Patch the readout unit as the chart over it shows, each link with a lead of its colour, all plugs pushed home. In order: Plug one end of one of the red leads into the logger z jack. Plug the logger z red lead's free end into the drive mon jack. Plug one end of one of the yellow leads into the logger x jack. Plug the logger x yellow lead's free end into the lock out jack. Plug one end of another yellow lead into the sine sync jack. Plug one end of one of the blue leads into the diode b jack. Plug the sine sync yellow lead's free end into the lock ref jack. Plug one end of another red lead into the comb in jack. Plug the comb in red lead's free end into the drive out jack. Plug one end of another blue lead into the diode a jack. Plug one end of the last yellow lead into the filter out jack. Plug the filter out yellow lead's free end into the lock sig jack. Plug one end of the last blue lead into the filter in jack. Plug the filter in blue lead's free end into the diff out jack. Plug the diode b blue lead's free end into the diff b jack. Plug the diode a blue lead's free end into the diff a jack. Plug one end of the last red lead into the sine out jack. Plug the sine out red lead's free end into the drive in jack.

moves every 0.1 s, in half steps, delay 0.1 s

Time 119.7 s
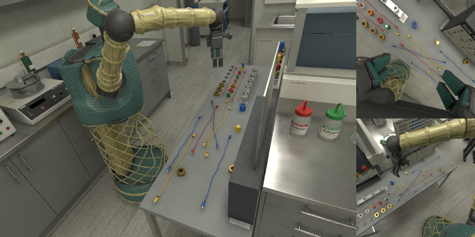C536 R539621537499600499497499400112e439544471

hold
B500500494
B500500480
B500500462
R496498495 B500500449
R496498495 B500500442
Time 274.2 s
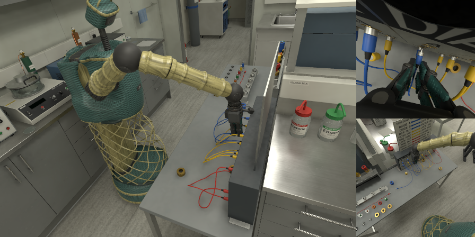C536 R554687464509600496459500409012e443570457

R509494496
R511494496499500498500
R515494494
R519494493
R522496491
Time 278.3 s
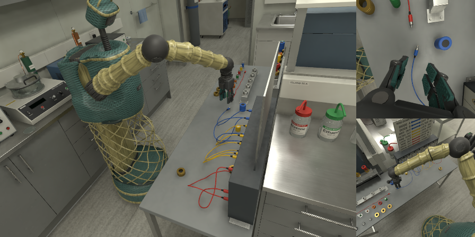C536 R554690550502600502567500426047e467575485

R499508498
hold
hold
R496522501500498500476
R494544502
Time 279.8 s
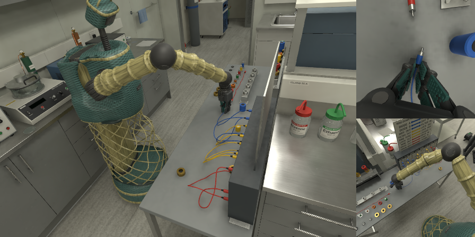C536 R553711551503600502568500426012e473585487

R501472497500502500500
R498440494500504500500
R495414491500506500500
R495404491501506502500e466456483
R498400490501506502500e465458481
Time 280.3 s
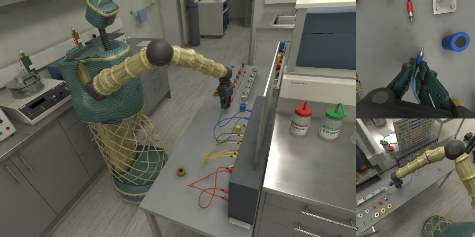C536 R553700549503600502565500424012e469578486

R499402485500506500500e462456485
R495402476500512500500e458454484
R489408459500518500500e453456477
R483434427501530502500e447462462
R476462398501540502500e443468451
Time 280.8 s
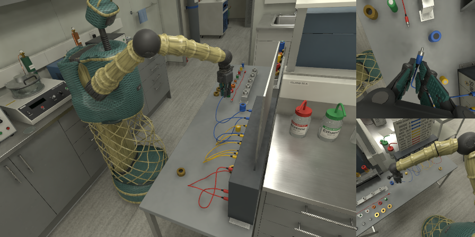C536 R551674543504600502557500418012e457566480

R471480380501546502500e441476446
R470490377498548501500e441480448
R470496377498550501500e443484453
R471496378498550501500e445484457
R472496378500548500500
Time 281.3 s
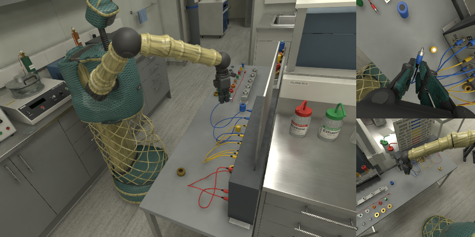C536 R544668512504600501518500402012e441559466

R474496375500548500500
R478498380499548503500e457496467
R485502388499546503500e468502472
R498508411498536501500e487506482
R512514436498526501500
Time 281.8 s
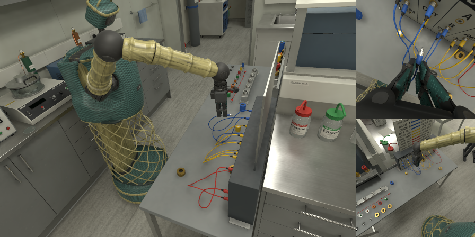C536 R537667479504600500473501404012e428558456

R526518462498514501500
R535522480498508501500
R539518485499504498500
R537516486499502498500
R522508490
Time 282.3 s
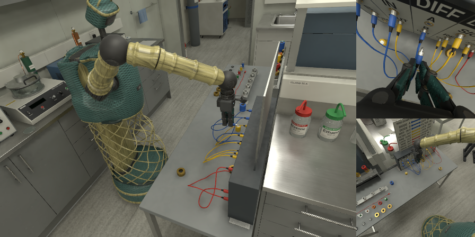C536 R544672468503600499460500408012e433562456

hold
hold
R499496503
hold
hold
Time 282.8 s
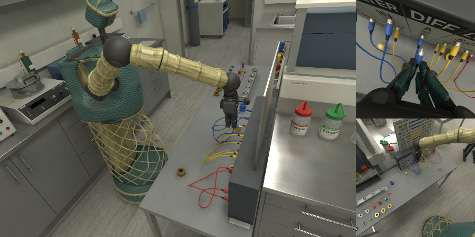C536 R547673466503600498459500409012e435564456

R501500502
hold
hold
hold
R516498496
R529496493
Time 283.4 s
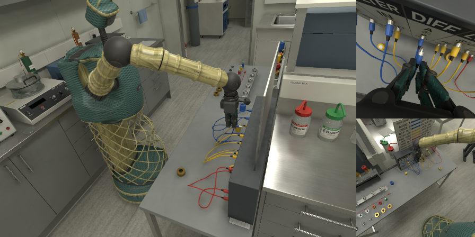C536 R547673467503600499459500409012e436564456

R532498494e520518503
R525500493
R519498493499502498500
R515496494
R515498494
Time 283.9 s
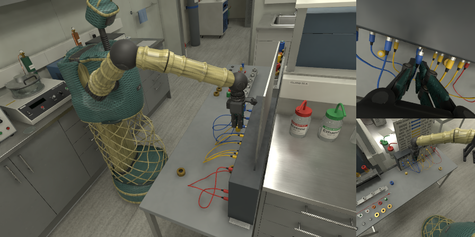C536 R554673464503600499459500409012e441567457

R517498494
R519498493
R522498490
hold
hold
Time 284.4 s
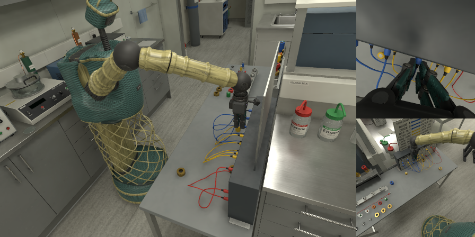C536 R556673464502600499459500409012e443569458

hold
R506498498
R498498501
R496498501
hold
hold
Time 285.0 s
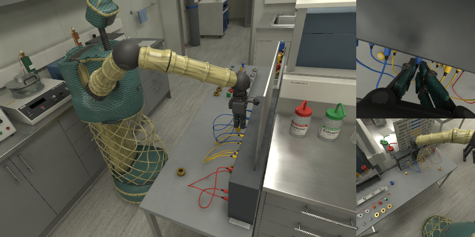C536 R556673464504600498459500409012e442568458

R501498502500500500511
hold
hold
R498494501
R489476504
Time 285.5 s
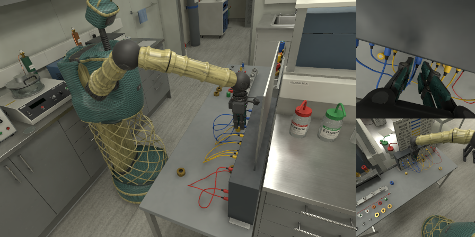C536 R556673464504600499459500409023e442568458

R475458512e470474494
R445458530e450460491
R424474548500504500523e441450497
R438490577500518500500e466448524
R469500604501532502500e502452555
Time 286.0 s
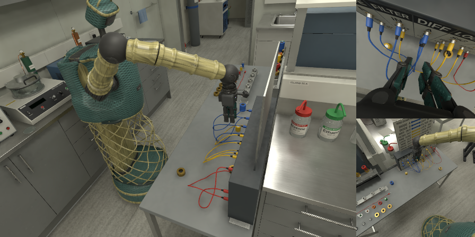C536 R544665471504600498456500410037e432560457

R503508621501542502500e536460583
R524510626501548502500e552470598
R532512629501552502500e560478608
R534512628501552502500e559484610
R534512628502552499500e555488610
